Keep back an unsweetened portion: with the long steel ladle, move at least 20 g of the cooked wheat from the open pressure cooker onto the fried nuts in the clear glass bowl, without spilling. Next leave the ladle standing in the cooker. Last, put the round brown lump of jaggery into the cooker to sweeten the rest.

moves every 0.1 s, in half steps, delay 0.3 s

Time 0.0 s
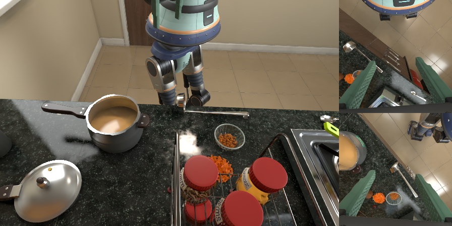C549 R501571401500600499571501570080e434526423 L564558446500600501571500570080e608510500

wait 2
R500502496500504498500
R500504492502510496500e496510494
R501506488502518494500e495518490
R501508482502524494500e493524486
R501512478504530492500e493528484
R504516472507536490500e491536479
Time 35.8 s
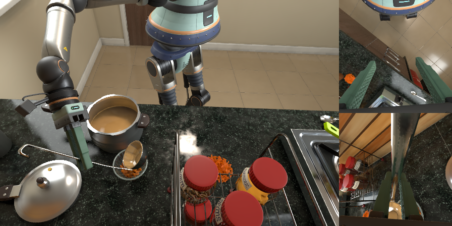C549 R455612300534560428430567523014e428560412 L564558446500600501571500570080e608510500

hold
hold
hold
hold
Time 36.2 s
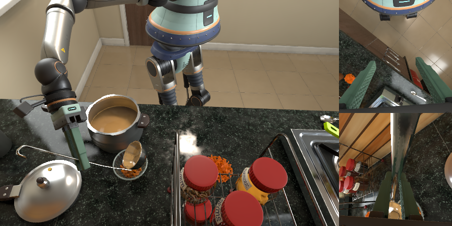C549 R455612300535560428431568523014e428560412 L564558446500600501571500570080e608510500

hold
R500500500500500498500
R496502502500502494500
R492508502503502488500
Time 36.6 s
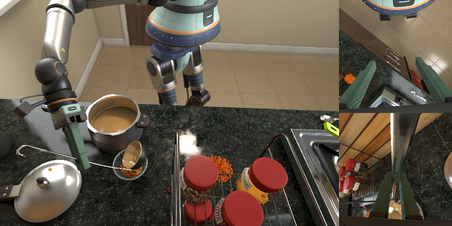C549 R455612300535560428431568523014e428560412 L564558446500600501571500570080e608510500

R482516503503504480500
R476522507502506472500
R471526508502508468500
R471528508502508468500
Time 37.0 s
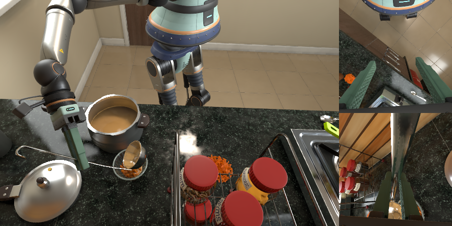C549 R453614300538558428436572525014e428563413 L564558446500600501571500570080e608510500

R473528509502508466500
R475526509500508466500e502546506
R480524507500508468500
R486522507500508470500
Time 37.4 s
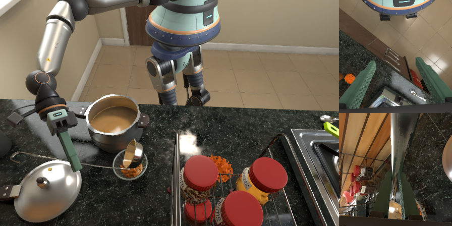C549 R447620302546549426456585529014e427570414 L564558446500600501571500570080e608510500

R490516505499506478500
R494510504501502486500
R498504502500500492500
R500500500
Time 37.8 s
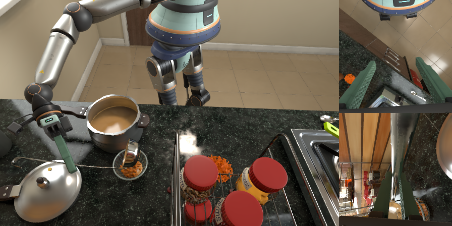C549 R443625304552537423479593530014e428579415 L564558446500600501571500570080e609510500

hold
hold
hold
hold
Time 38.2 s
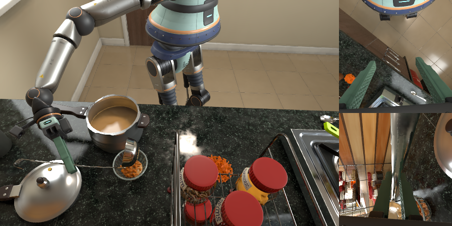C549 R442626304553535423483594530014e429580414 L564558446500600501571500570080e608510500

hold
hold
R500500500500500498500
hold
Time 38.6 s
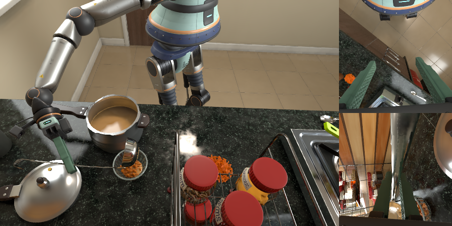C549 R442626304553535423483594530014e429580414 L564558446500600501571500570080e608510500

hold
hold
hold
hold
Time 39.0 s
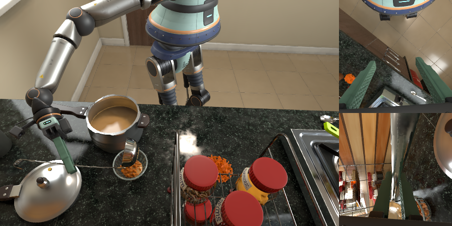C549 R442626304553534423484594530014e429580414 L564558446500600501571500570080e608510500

hold
hold
hold
hold
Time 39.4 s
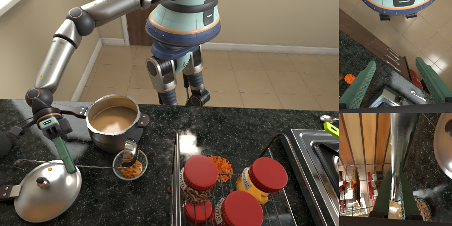C549 R442626304553534423484594530014e429580414 L564558446500600501571500570080e608510500

hold
hold
hold
hold
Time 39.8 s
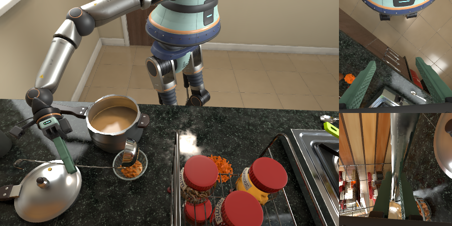C549 R442626304553534423484594530014e429580414 L564558446500600501571500570080e608510500

hold
hold
hold
hold
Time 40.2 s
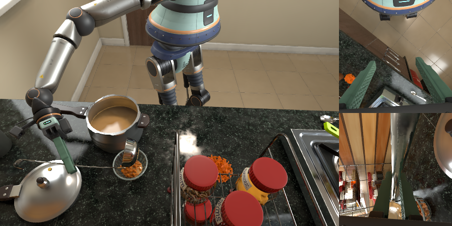C549 R442626304553534423484594530014e429580414 L564558446500600501571500570080e608510500

hold
hold
hold
hold
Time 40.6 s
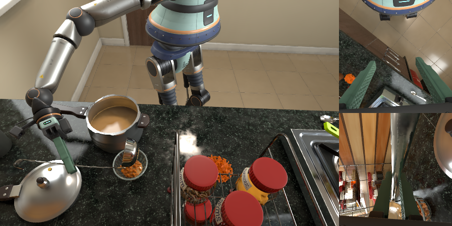C549 R442626304553534423484594530014e429580414 L564558446500600501571500570080e608510500

hold
hold
hold
hold
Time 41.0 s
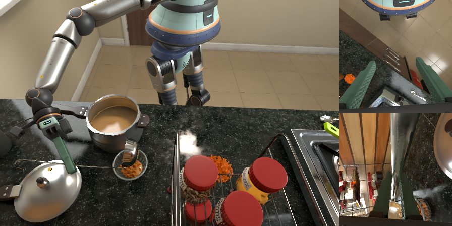C549 R442626304553534423484594530014e429580414 L564558446500600501571500570080e608510500

hold
hold
hold
hold
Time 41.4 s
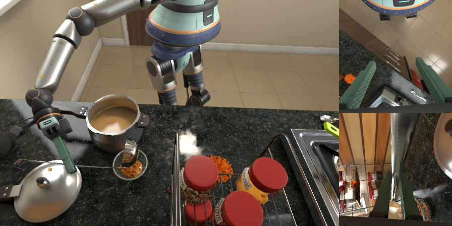C549 R442626304553534423484594530014e429580414 L564558446500600501571500570080e608510500

hold
hold
hold
hold
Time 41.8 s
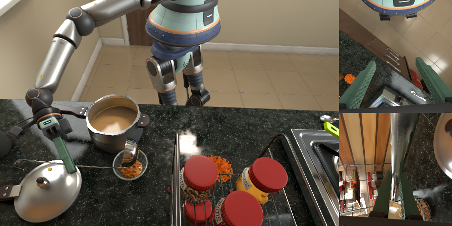C549 R442626304553534423484594530014e429580414 L564558446500600501571500570080e608510500

R502492498500500504500
R506486496499498512500
R514478495501494524500
R522468493500492534500
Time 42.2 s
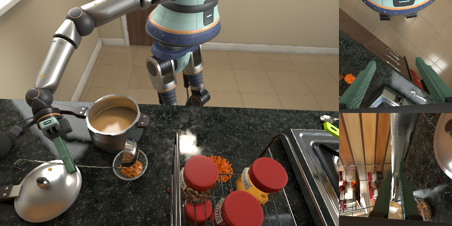C549 R442626304553535423483594530014e428579414 L564558446500600501571500570080e608510500

R531460490500490542500
R537454488499488546500
R541448486495484548500
R543440486493482548500
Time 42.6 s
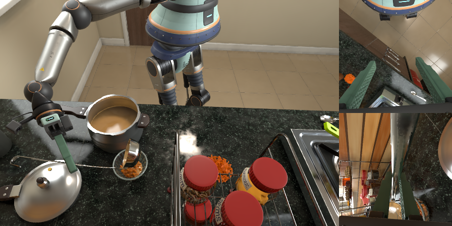C549 R446621302548546425462588529014e427569414 L564558446500600501571500570080e608510500

R545434487491480548500
R547432489491478548500
R548432493489476545500
R550430499487476545500e509494488
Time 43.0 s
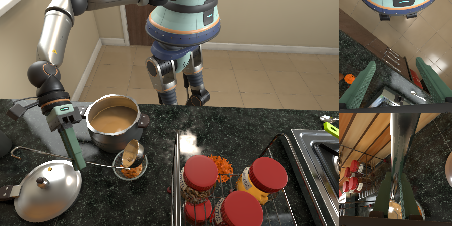C549 R455609299537560429429567519014e429559411 L564558446500600501571500570080e608510500

R548432509486476543500
R543434520486476539500
R526448544486480533500
R510460563488484527500
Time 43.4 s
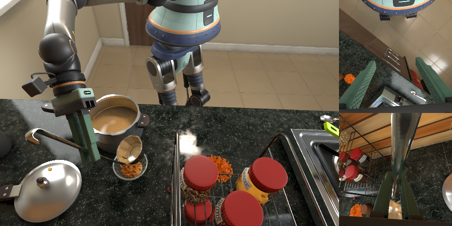C549 R467592299526566429406534497014e430556409 L564558446500600501571500570080e608510500

R491476582491488520500
R479488593493490514500e463470588
R470498598495492510500e464476600
R469508596498494508500e472484597
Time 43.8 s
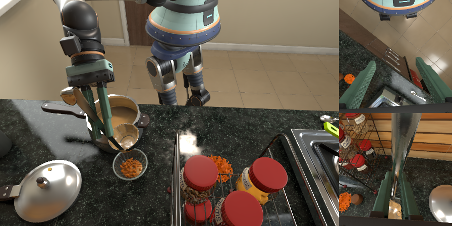C549 R470584309521564426402514484014e425550419 L564558446500600501571500570080e608510500

R473528581498496508500
R481550561498496506500
R488572537
R493584520
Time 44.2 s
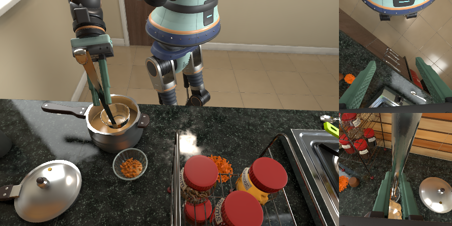C549 R464584329519562424402505479014e419546440 L564558446500600501571500570080e608510500

R496584508
R498574504
R500560502
R500546500
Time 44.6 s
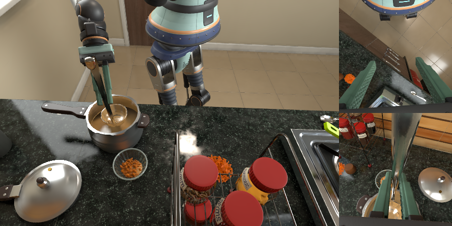C549 R462600337519562424403503478014e418549444 L564558446500600501571500570080e608510500

R500532500
R500520500
hold
hold
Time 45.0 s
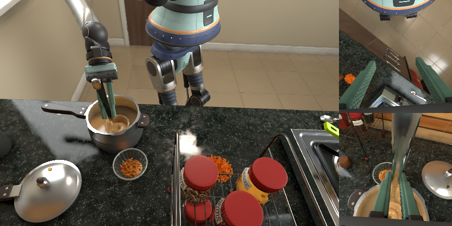C549 R462612337519562424403503477015e417554442 L564558446500600501571500570080e608510500

hold
hold
R500502502500500502500
R500506502
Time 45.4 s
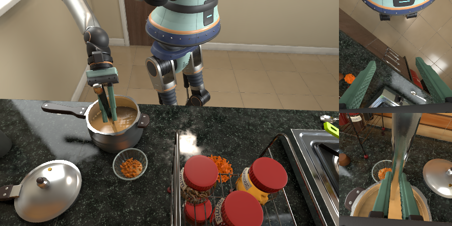C549 R462614337519562424403503477015e417555442 L564558446500600501571500570080e608510500

R500510500
R500510500
R500510500
R500500500
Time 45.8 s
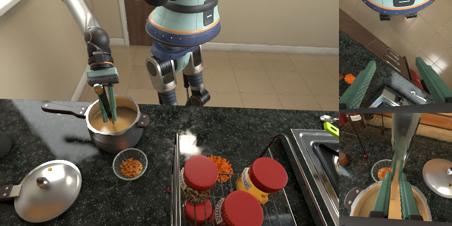C549 R462615337519562424403502477014e417556441 L564558446500600501571500570080e608510500

hold
hold
hold
hold
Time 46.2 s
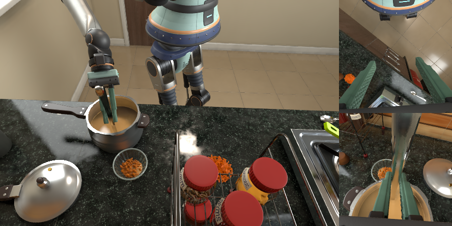C549 R462616337519563424403502478014e417556441 L564558446500600501571500570080e608510500

hold
hold
R498498500496502500500
R500496498490502497500
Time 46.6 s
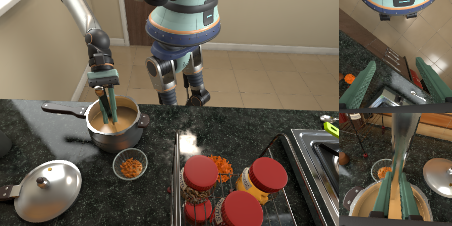C549 R462616337519563424403502477014e417556441 L564558446500600501571500570080e608510500

R500496498482500495500
R502498496478500495500
R502500498482500497500
R502502498486500497500
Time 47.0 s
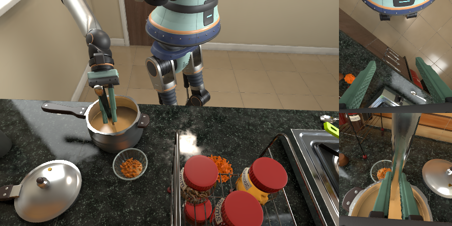C549 R462615337519558421402502478014e416561444 L564558446500600501571500570080e608510500

R500502500
hold
hold
hold
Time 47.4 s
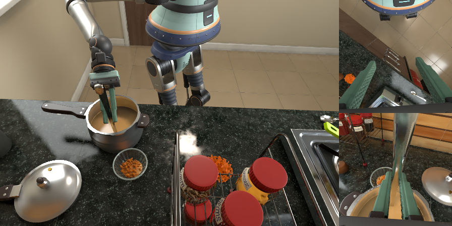C549 R462614336520547414402501478014e416571448 L564558446500600501571500570080e608510500

hold
hold
hold
hold
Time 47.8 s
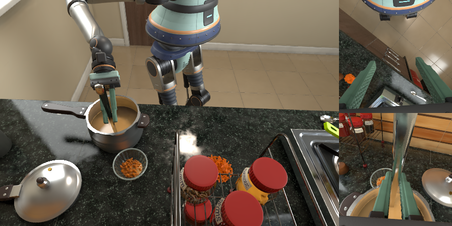C549 R462614336520547414402501478014e416571448 L564558446500600501571500570080e608510500

hold
hold
hold
hold
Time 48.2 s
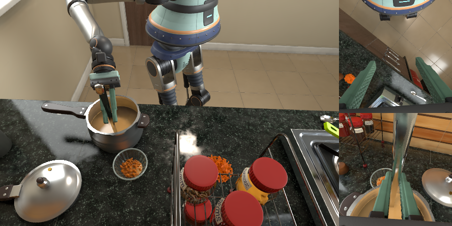C549 R462614336520547414402501478014e416571448 L564558446500600501571500570080e608510500

hold
hold
hold
hold
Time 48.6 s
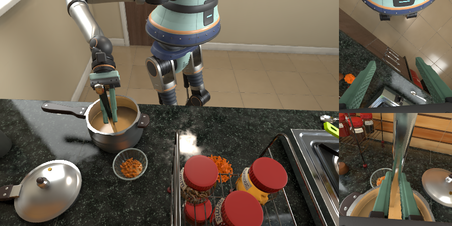C549 R462614336520547414402501478014e416571448 L564558446500600501571500570080e608510500

R498498502502500500500
R496490502506500500500
R498472502508500500500
R500458502512500503500
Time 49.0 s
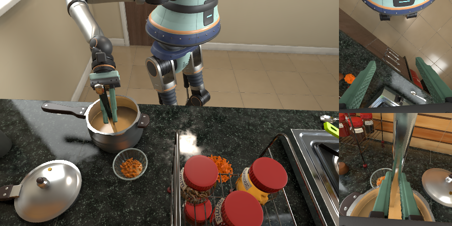C549 R462614336520547414402501478014e416570448 L564558446500600501571500570080e608510500

R500450502514500505500
R500442502514500503500
R500434502514500503500
R500430502512500505500
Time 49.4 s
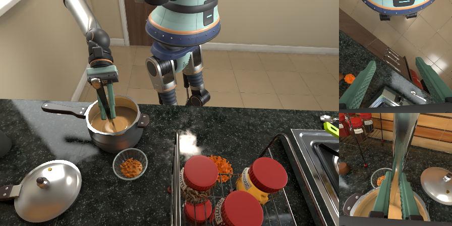C549 R462608337519554418402502478015e417556446 L564558446500600501571500570080e608510500

R500428502510500503500
R500430500508500500500
R504442494508498500500
R509460484
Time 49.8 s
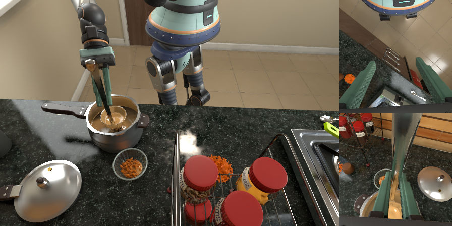C549 R462594337518562424402501479015e420540445 L564558446500600501571500570080e608510500

R520480459502500500500
R530494436
R532500430
R527500439
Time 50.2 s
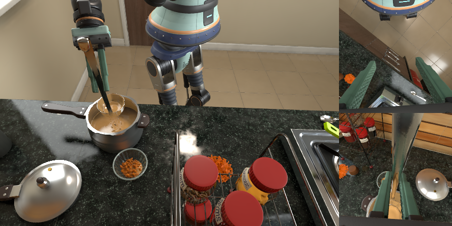C549 R463583335518566427402502478014e422538440 L564558446500600501571500570080e608510500

R525498445
R525500443
R530506434
R528514427502502496500
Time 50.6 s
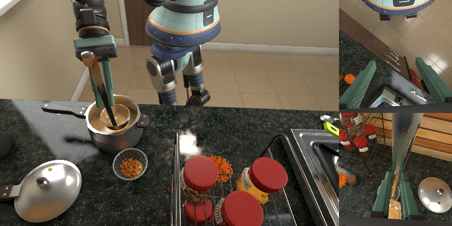C549 R470583320518566427402502478014e425541425 L564558446500600501571500570080e608510500

R511528441505508488500
R492540459507512480500
R475546475511516475500
R469550484514518471500
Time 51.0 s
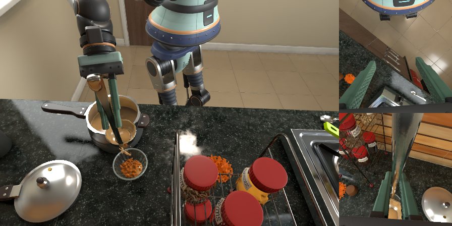C549 R475585306519567428402505479014e431548411 L564558446500600501571500570080e608510500

R469554490514520467500
R468554496514522463500
R466548500512522463500
R462542502510522465500
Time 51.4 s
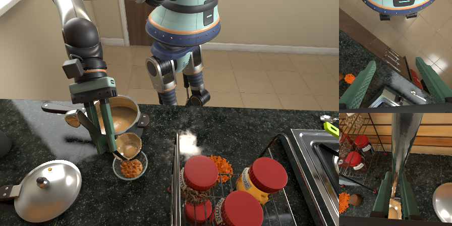C549 R470596300524569431404526493014e432552409 L564558446500600501571500570080e608510500

R458534504510520467500
R456530504508518466500
R458528504506518468500
R462528506506516468500
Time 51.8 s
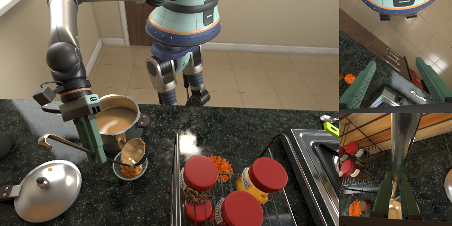C549 R462607300532566432416552511014e430554410 L564558446500600501571500570080e608510500

R465528508506512468500
R470528506504510470500
R476526505504508472500
R480522505501508476500
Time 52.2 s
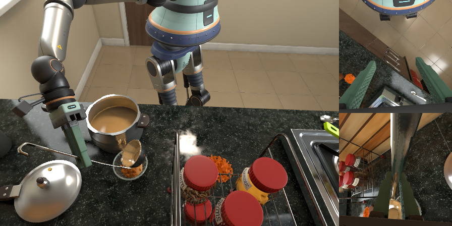C549 R453613301539561431433570524014e428559412 L564558446500600501571500570080e608510500

R486516503501506482500
R490510503501504488500
R496504502
R498500500500500498500
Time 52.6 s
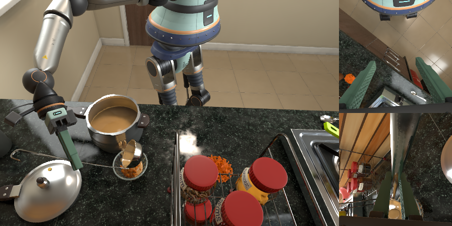C549 R448619302546553429449582528014e428564412 L564558446500600501571500570080e608510500

hold
R500500500500500498500
hold
hold
